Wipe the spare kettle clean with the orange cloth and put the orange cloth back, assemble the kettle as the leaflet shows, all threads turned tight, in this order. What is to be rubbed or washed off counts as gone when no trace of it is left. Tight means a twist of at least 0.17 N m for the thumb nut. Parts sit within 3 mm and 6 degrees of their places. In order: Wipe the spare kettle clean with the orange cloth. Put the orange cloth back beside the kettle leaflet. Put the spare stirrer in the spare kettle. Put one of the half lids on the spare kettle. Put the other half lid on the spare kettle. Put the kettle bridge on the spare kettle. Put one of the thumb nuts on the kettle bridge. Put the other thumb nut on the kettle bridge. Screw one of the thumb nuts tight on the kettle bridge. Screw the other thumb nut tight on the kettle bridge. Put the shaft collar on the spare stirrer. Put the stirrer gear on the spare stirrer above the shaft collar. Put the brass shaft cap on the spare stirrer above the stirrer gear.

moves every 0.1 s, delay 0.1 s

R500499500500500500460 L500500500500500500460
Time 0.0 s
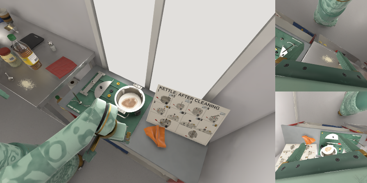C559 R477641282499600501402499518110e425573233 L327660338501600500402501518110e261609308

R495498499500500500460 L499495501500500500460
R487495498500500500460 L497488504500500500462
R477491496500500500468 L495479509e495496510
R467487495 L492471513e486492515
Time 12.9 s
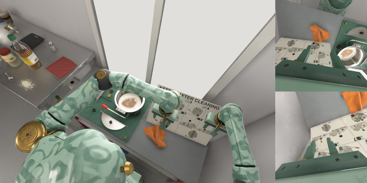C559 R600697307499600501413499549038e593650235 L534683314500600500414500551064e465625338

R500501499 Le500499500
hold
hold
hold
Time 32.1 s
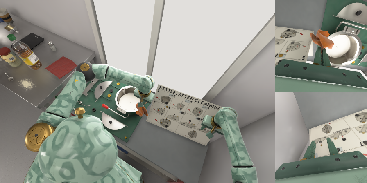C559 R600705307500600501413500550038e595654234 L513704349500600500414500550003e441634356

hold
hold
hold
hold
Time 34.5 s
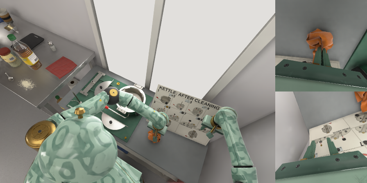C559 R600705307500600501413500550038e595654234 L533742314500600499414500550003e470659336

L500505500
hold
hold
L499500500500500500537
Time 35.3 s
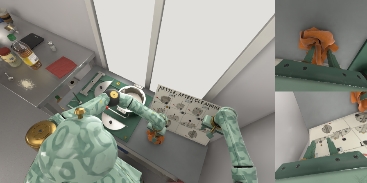C559 R600705307500600501413500550038e595654234 L533744314500600499414500550040e470660336

hold
L499497499500500500500
L499489500
L499482500
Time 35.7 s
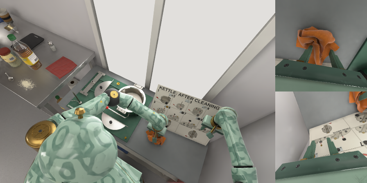C559 R600705307500600501413500550038e595654234 L533742314500600500414500550056e470658336

L498477500
L494475502500500500482
L484474508e487476516
L474474513
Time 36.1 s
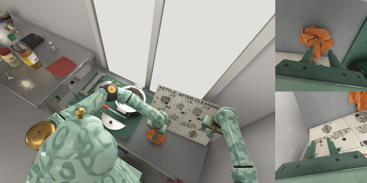C559 R600706307500600501413500550038e595654234 L530731316500600500414500550038e466650341

L465476518
L460477523
L457479526
L456481527
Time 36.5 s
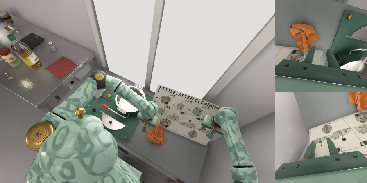C559 R600705307500600501413500550038e596654234 L513721326501600500414501550038e450640352

L456484529500501501500
L456486531
L457488532
L457489532
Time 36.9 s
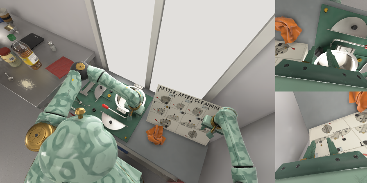C559 R600705307500600501413500550038e596654234 L492714341501600500414501551038e429635359

L456490532499501501500
L456491533
L456492533
L456493533
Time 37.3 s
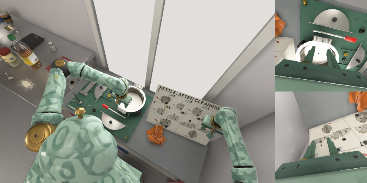C559 R600705307500600501413500550038e596654234 L476710354501600499415501552038e406633360

L455494531
L454495530500501501500
L453495529
L452495528
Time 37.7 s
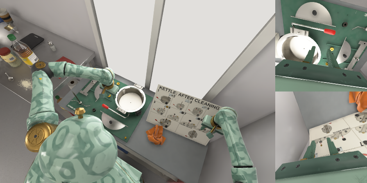C559 R600705307500600501413500550038e596654234 L456707368501600499415501553038e386635356

L451496525
L449497521
L447498515501501501500
L446498509
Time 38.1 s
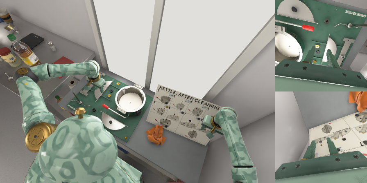C559 R600705307500600501413500550038e596654234 L431706378500600500416500554038e369638347

L445499501
L446500494
L450502488
L454505483
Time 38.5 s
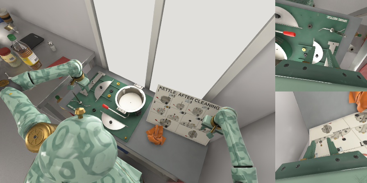C559 R600705307500600501413500550038e596654234 L411706376501600500416500554038e353643332

L463508483
L474509485
L485510491
L494510496
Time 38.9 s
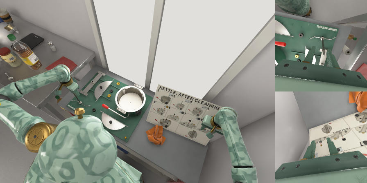C559 R600705307500600501413500550038e596654234 L399710370500600500416500554038e346647321

L498506498
hold
hold
hold
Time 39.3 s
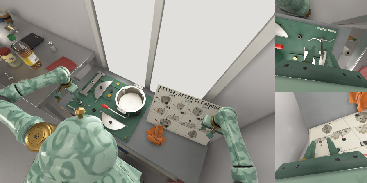C559 R600705307500600501413500550038e596654234 L399711369500600500416500554038e346647321

hold
L499504501500498500500
L498509502500497499500
L498510502500497499500
L499508501
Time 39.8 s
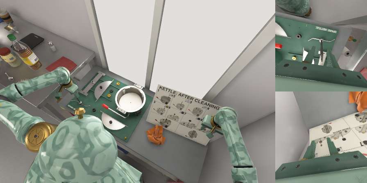C559 R600705307500600501413500550038e596654234 L398714370501600500414501551038e346647321

L500506500
L500504499
hold
hold
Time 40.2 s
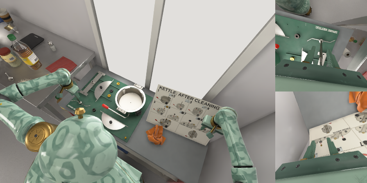C559 R600705307500600501413500550038e596654234 L398717370501600500414501550038e346647321

L500499500500500500462
hold
hold
hold
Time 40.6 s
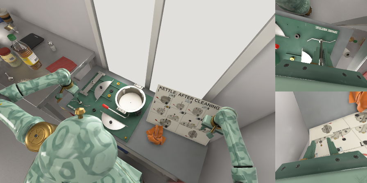C559 R600705307500600501413500550038e596654234 L398716370501600500414501550008e346647321

hold
hold
L500492500
L501484500
L507479499
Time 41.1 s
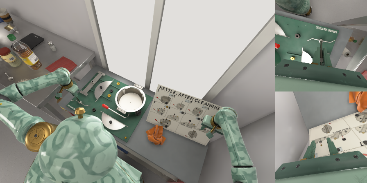C559 R600705307500600501413500550038e596654234 L399713370501600500414501550008e346647321

L515477500
L527476501
L537476501
L544477502
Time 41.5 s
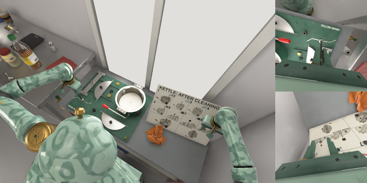C559 R600705307500600501413500550038e596654234 L410703371500600500414500550008e350644328

L548478502e527484534
L550480502e531480534
L550483501e534480532
L550485501e537482529
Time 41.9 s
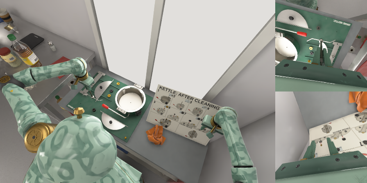C559 R600706307500600501413500550038e595654234 L434694371500600500413500550008e364636343

L551486502
L552488502
L552490501
L552493502
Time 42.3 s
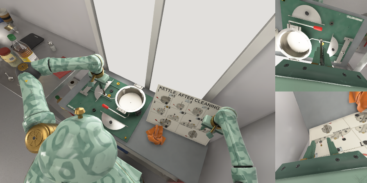C559 R600705307500600501413500550038e595654234 L454689372500600500413500550008e384629354

L553495502501501499500
L552498502
L552500502
L548503502
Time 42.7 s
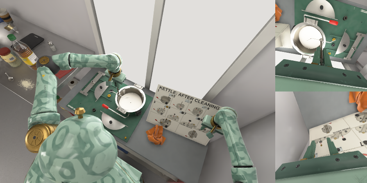C559 R600705307500600501413500550038e595654234 L478688372500600500414500551008e407626359

L542507502
L530511502
L519516501
L508522501
